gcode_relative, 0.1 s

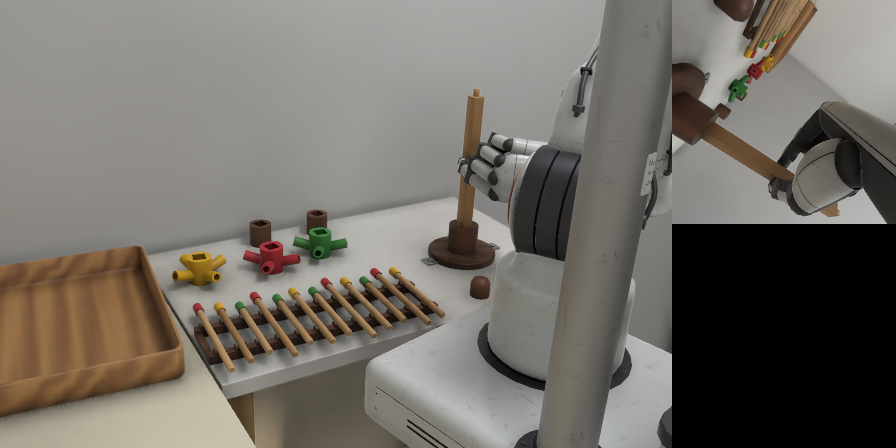R 473 -345 191, 98 -19 1, 19 98 1, 4, tips 21 49 176, 22 85 178, 10 64 89, -14 61 79, -31 60 72. Base. Camera -327 658 617, 70 -59 -40, -64 -77 2

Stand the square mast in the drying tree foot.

G91 G1 X0.0 Y-0.1 Z-6.4 A0.0 B0.0 C0.0 S0.0
